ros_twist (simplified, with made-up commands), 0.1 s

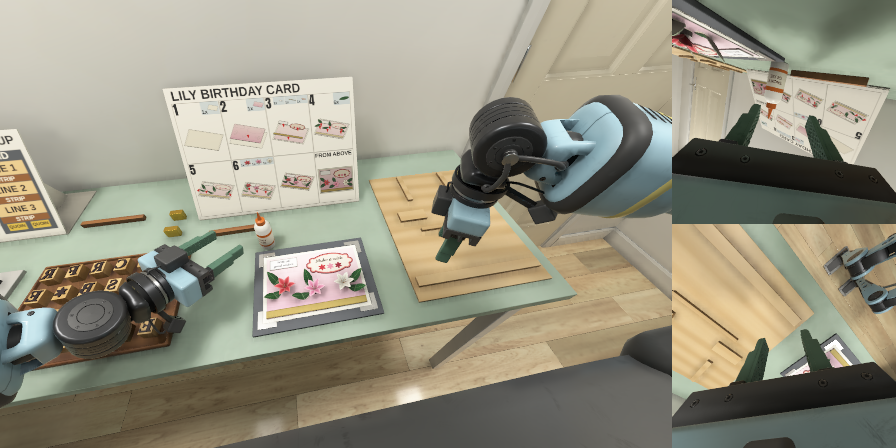R 429 -255 114, 0 0 -100, -86 51 0, 46. L 527 152 79, 74 -62 -27, 64 77 -1, 64. Base. Head -10 49. Camera 199 -14 479, 64 -12 -76, -18 -98 0

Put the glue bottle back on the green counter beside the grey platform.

right_twist: {linear: {x: 0.000, y: 0.000, z: 0.000}, angular: {x: 0.00, y: 0.00, z: 0.00}}
right_gripper: {position: 0.046}
left_twist: {linear: {x: -0.070, y: 0.204, z: 0.101}, angular: {x: 0.00, y: 0.00, z: 0.00}}
left_gripper: {position: 0.064}
cmd_vel: {linear: {x: 0.000, y: 0.000}, angular: {z: 0.00}}
head: {pan: 0.00, tilt: 0.00}
